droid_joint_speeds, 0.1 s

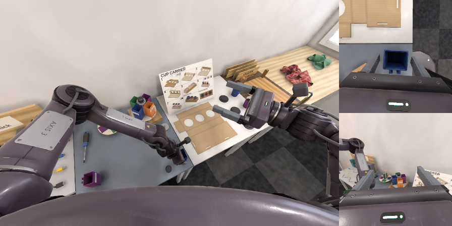R joints -18 31 40 140 -65 20 -124, 402 -177 495, 55 83 -7, 83 -55 4, 110. L joints 77 12 -127 99 -27 -23 -84, 347 -69 80, 13 -38 -92, -94 -34 1, 80. Torso joints 870. Base. Camera 127 -3 791, 58 0 -81, -1 -100 0

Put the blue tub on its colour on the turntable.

[0.01, 0.01, 0.00, 0.00, 0.00, 0.00, 0.01, 0.00, -0.04, -0.04, -0.04, -0.09, 0.06, 0.03, -0.03, 0.37, -0.003, 0.000, 0.000, 0.00]
